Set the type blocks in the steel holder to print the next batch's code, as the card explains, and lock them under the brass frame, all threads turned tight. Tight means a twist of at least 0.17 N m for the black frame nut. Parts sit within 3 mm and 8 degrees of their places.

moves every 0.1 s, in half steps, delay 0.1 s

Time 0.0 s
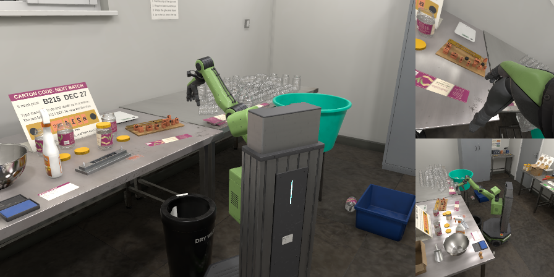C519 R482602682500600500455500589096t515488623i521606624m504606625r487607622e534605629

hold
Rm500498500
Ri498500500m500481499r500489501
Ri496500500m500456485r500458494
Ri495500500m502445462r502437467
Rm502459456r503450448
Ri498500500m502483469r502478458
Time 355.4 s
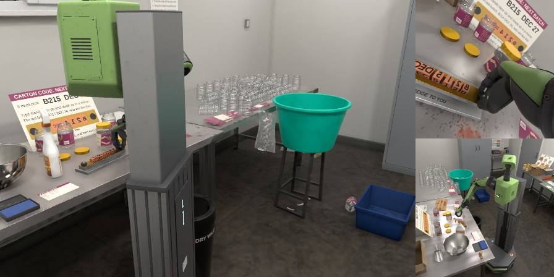C519 R399642628499600504426496568016t515530624i525561625m506562625r490541557e472545602

R500498500501560504500r500501499
R502498500501556504500t504521493i497489496m500490496r500501499
R502498500500550502500
R500498498500538502500t504522492i497488496
Rt504523492m499489496
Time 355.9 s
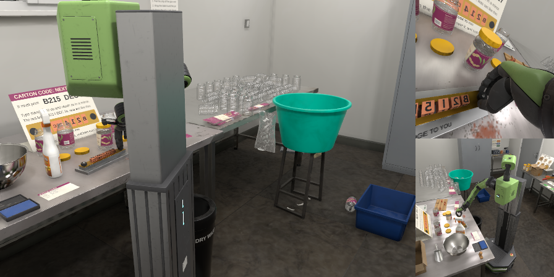C519 R398642628497600505470495595016t514530624i524561625m507562625r490543556e471557595

R502498500500504500500t505524491i498487495m499488495
hold
hold
Rt502513496i498493498m500494498
Rt499500500i499500500m500500501
Rt499499500i500502500m500502500
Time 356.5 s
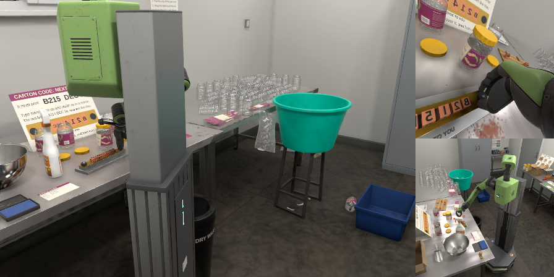C519 R399642628497600505478495597017t515530624i524561626m506562625r490543556e470559593

Rt500498500i500503500m500503500
Rt500497500i500503500m500504500
Rt500496500i499506500m500504500r500499502
Rr500498506
Rm500502500r500498508
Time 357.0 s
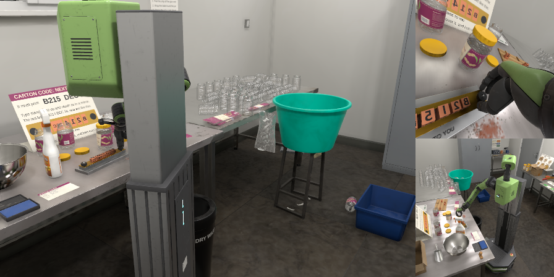C519 R399642628497600505478494597027t514525624i524568626m506568625r490542557e471559593

Rt501500500i500501500r500498506
Rt501500500r500499504
R500494498
R500482498502500500500r500500502
R500480500502488500500
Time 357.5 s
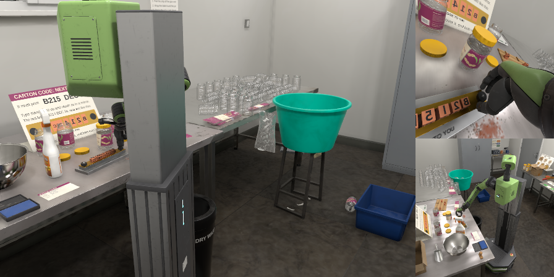C519 R399641628497600505478494597029t515525624i524570626m506569625r490540565e471558594

R498488500500466498500
R500498502497440494500
R500502502497416492500
R498502500499404490500
R498500498505400489500
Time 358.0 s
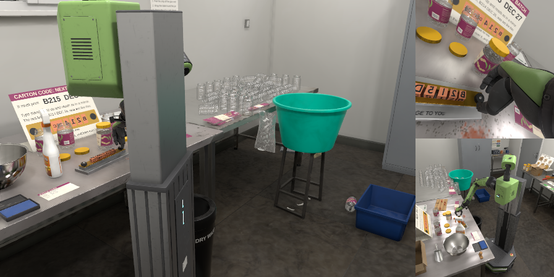C519 R399639628500600504433497575029t515525624i524570626m506569625r490540566e471545602

R499498496511406491500
R501498496515418494500
R504502498514444498500
R504510499509474505500
R502514498503494508500
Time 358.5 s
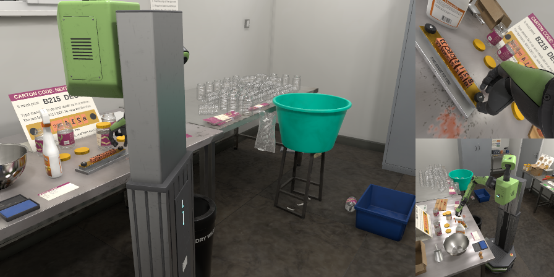C519 R399639628499599515401497514029t515525624i524570626m506569625r490540566e468536608

R500512498501500508500
R500508500
hold
hold
hold
Rt500504500i500494500m500495500
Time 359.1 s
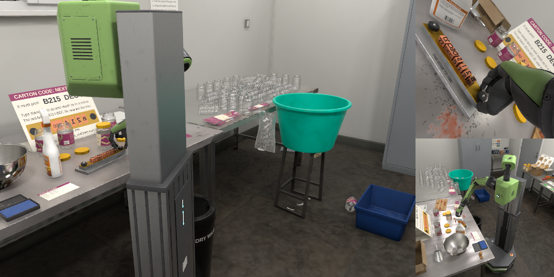C519 R399642628495599516401493513029t515525624i524570626m506569625r490540566e471541604

hold
Ri500494500m500495500
Rt500503501i500493500m500495500
Rt500503501i500498500m500495500
Rt500500499i500497499m500499500
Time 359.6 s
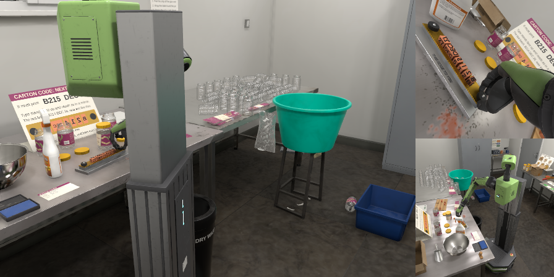C519 R399642628495599516401493513019t515528625i524563626m506563626r490540566e471541604

Rt501510497i499493498m500496498r500501499
R502502500t502520493i498489496m499491495r500500497
Rt502519494
Rt502519494i498488496m500490496r500500497
R500500500498508500500t502520493r500500497
R500500500492522499500t502521493i498487496m500489496r500500497
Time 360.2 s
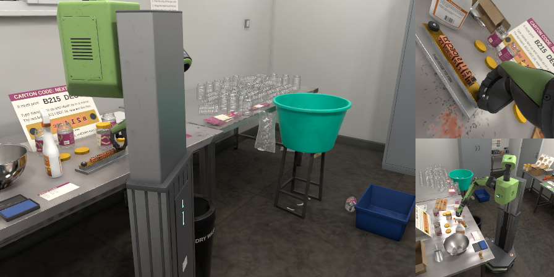C519 R399642628495599516401493513016t515530624i524562626m506562625r490540563e471541604

R500500500488538500500t503524491i497486495m499488495r500500497
R498500502488552500500t504525491m499487494r500501497
R500500502488562502500i497486495r500501497
R500500502490566503500t505526490
R500500502493568505500r500501498
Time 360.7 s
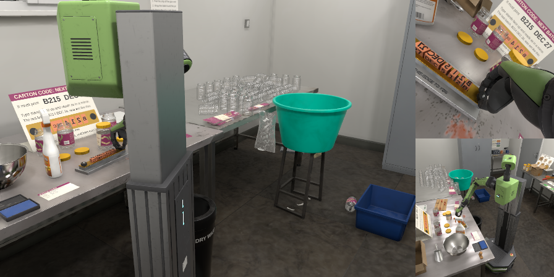C519 R399642628499600507413496549015t513531624i524561626m506562625r490541558e471543603

R502500500495568507500
R502500500499566504500
R502500500501566504500t509526490m499486494r500501499
R502500500501564504500
R502498500500558502500
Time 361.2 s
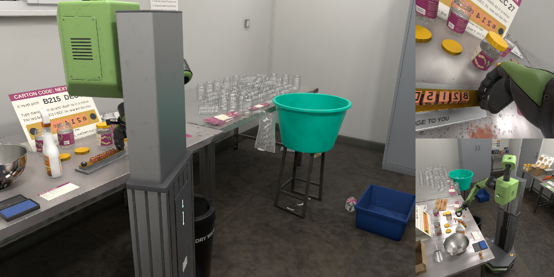C519 R398642628497600504458495591015t510531623i525560625m506563625r490542556e472553597

R502498500502542500500t512525491
hold
Rt515525491i495486495
R500498498500502500500
Rt515526490i496485494
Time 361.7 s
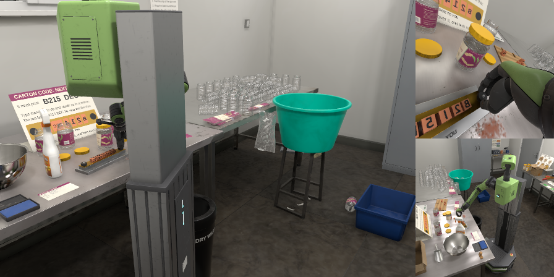C519 R399642628498600505486494599014t509531623i525560626m506561625r490543555e469561592

hold
Rt508513496i499492497m500494497
Rt499500500i499500500m500499500
Rt500498500i499502500m500501500
Rt501497500i499503500m500502500
Rt502497500i500504500m500503500
Rt502494500i500508499m500506499r500499503
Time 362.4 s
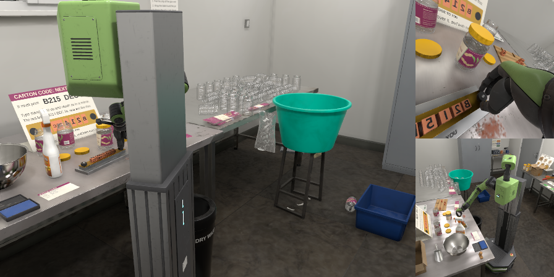C519 R399642628498600505487494599020t509529623i524564626m506564625r490543555e469561592

Rt503496501i500506500m500506500r500498506
Rt504498501i500503500m500503500r500497506
R500494500i500499500r500499506
R502482500502500500500t502501500r500500505
R502480500502486500500
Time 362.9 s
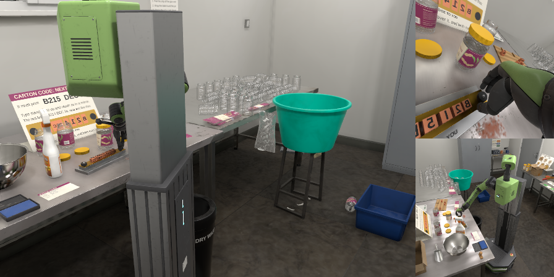C519 R398641628498600506487494599030t513524624i524570626m506569625r490540562e469561592

R500490500500464500500t501500500r500500502
R500498502498438496500
R500502502497412492500
R498502500498396488500
R498500498502392488500
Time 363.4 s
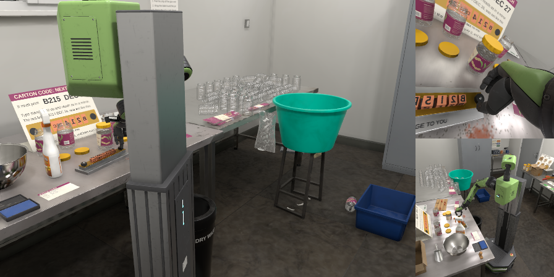C519 R399639629498600505446495584029t515525624i524569626m506569625r490540566e472547601

R499498496509398489500
R501498496515412492500
R504502498516438498500
R502510500509470505500
R502516500503492508500
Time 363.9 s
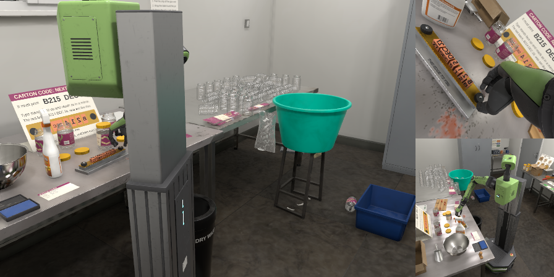C519 R399639628500599514401498516029t515524624i524569626m506569625r490540566e468536608

R502514498501500508500
R500510498
hold
hold
hold
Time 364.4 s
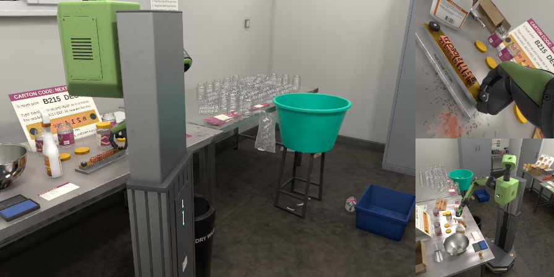C519 R399642628495599516401493512029t515524624i524569626m506569625r490540566e471541604

Rt500505500i500494500m500495500
R500502502
Rt500505500i500494500m500495500
R502502500500500500500t500499500i500494500m500495500
Ri500494500m500495500
R502502500498504500500t501507499i499496499m500498499
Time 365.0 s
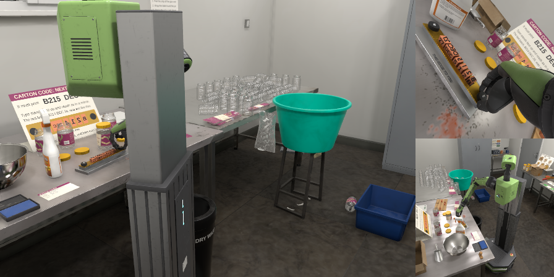C519 R399642628494599516401492512021t515528625i524563626m506564626r490540566e471542604

R502502502494516499500t502519495i499493497m499495497r500500498
R502502502492530497500t503528490i498489495m499491495r500500497
R500502502488546500500t504528490i498488495m499489495
R498502502486558502500t503519494i498489497m500491497r500500497
R498502502488564502500t504519494i498490497r500500497
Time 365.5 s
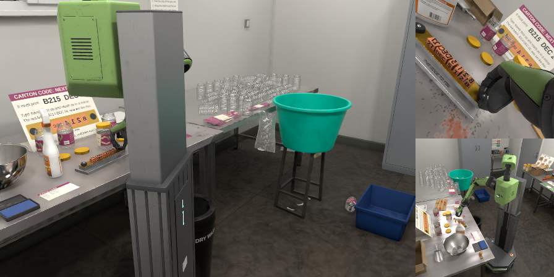C519 R399642628498599510406494533016t513531624i524561625m506562625r490540563e471542604

R500500502492566503500t507522493i498490497m500489496
R502500504495568505500t510525491i497489496m499488495r500500497
R502500504497568504500t512526491m499486494
R502500502499568504500t514526491i497489496r500501497
R500498498501566504500t515525491i497487495m500489495
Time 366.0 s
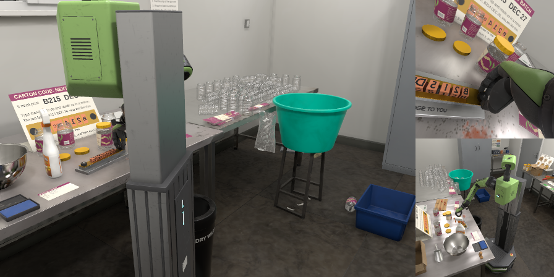C519 R399642629498600504442496581014t507532623i524561625m506561625r490540559e472549599

R499498496500560502500
R495498495500550502500t517524491i497484494m499491496r500501499
R493498495500530502500
Rt519522491i496483493m499493497r500501499
Rt519521491i495482492r500501499
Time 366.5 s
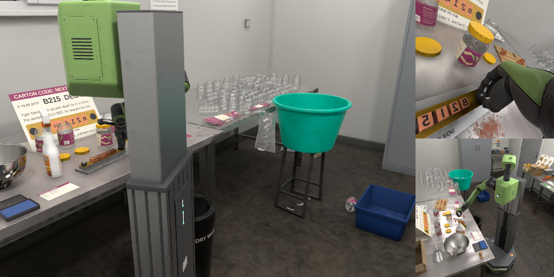C519 R400642629498600505486494599008t507536622i525562626m505557623r490542556e470561592

Rt510520492i496486495
Rt510519493
Rt510512496i498490497m501500499r500499502
Rt509497501i499501499m501509501r500499505
Rt508487502i500507499m501514502r500498509
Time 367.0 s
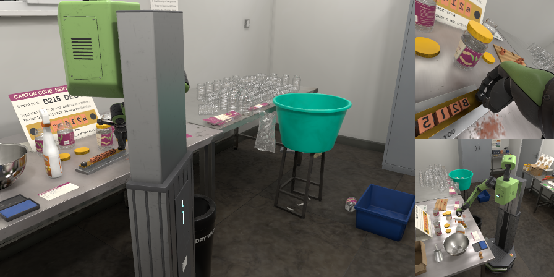C519 R400642629498600505487494599009t506536622i524563626m506557623r490542557e470561592

Rt508486503i500508500m501514503r500498508
Rt509487502i500507500r500499505
Rt506491501i500503500
Rt505492501m499500500r500500501
R500498502i500499500m500500499
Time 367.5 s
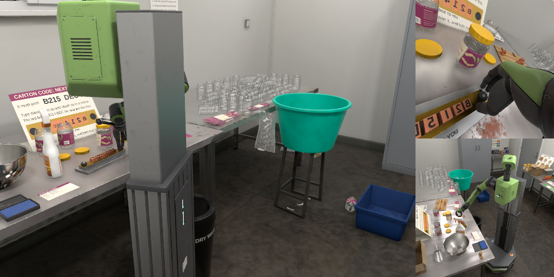C519 R398642628497600505487494599034t516522624i524572625m507572626r490540566e469561592

R500482502502500502500
R502462500504498501500t500497500
R506444485506490499500t497503499
R510436466505482495500t497504499
R512442452504476487500t498504500
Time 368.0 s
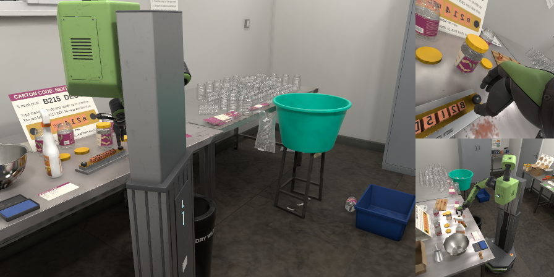C519 R400633626497600509482491598037t517519624i524571625m507572625r490540566e471554597

R515454444502470484500t499502500
R515460444502468482500
R516462448501468480500
R514466450501470480500
R514468452501470480500
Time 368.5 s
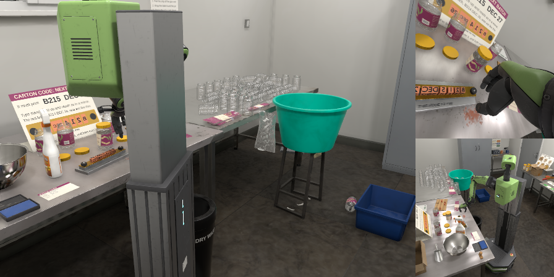C519 R404620613509599512455493589034t515522624i524571625m507572625r490540566e467533609

R515470456503472479500
R513472458503472479500
R512478464502476484500e444458523
R511482472500482488500e417448527
R507488479501488490500e436464518
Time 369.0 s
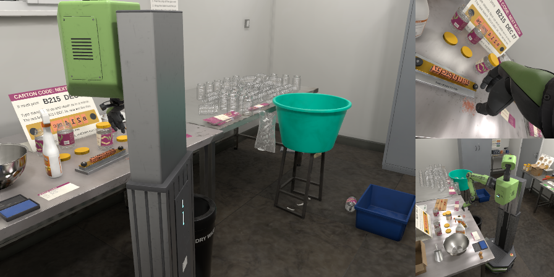C519 R407612602521596519434499575034t515522624i524571625m507572625r490540566e455520616

R506492483501490492500e474488505
hold
hold
hold
hold
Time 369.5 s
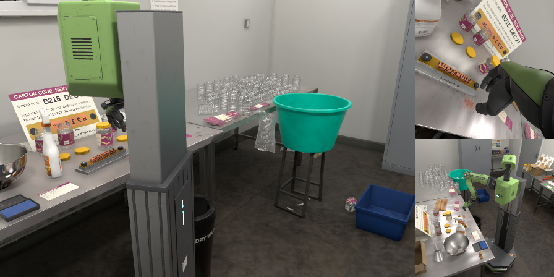C519 R408610600524595521430502571034t515522624i524571625m507572625r490540566e446516618

hold
hold
hold
hold
hold
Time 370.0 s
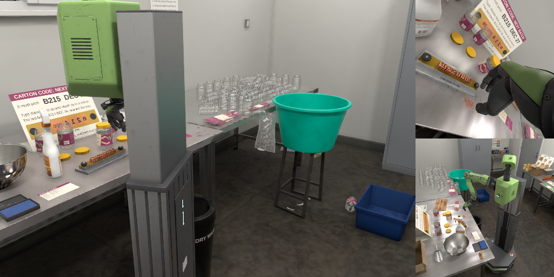C519 R408611600524595521430502572034t515522624i524571625m507572625r490540566e446516618

hold
hold
hold
hold
hold
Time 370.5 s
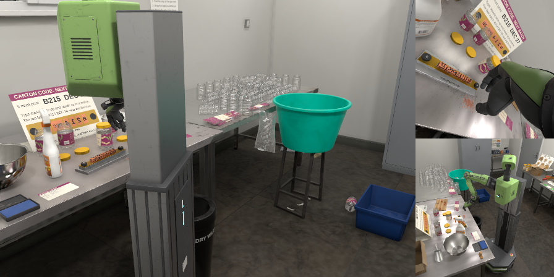C519 R408611600524595521430502572034t515522624i524571625m507572625r490540566e446516618

hold
hold
hold
hold
hold
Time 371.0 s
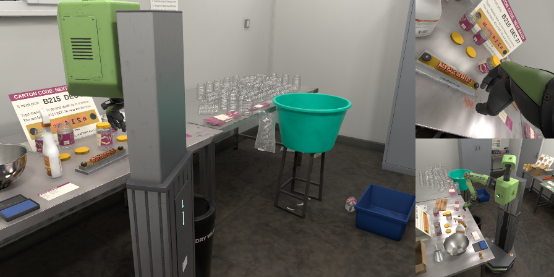C519 R408611600524595521430502572034t515522624i524571625m507572625r490540566e446516618

done
